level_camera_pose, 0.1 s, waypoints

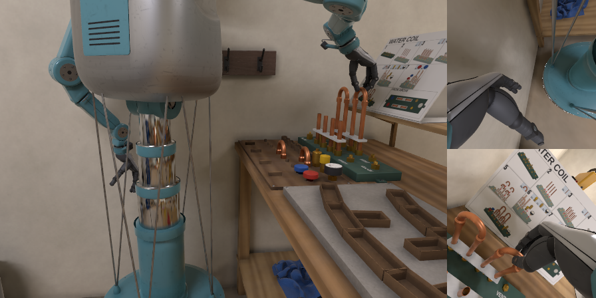R 468 61 1085, 4 100 1, 99 -4 13, 10, tips 15 35 124, 21 60 125, 4 61 125. L -395 456 1167, -27 85 -44, -44 -52 -73, 96, tips 15 12 123, 21 -106 124, 4 -106 125. Base. Camera 1078, 0 25 97, 100 0 0
R617515521504600501599496513010t500500500i500500500m500500500 L401614542473585456456448427096t500500500i500500500m500500500 B500500500

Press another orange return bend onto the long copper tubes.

R617517521504600501599496513000t501509498i500495498m500496498
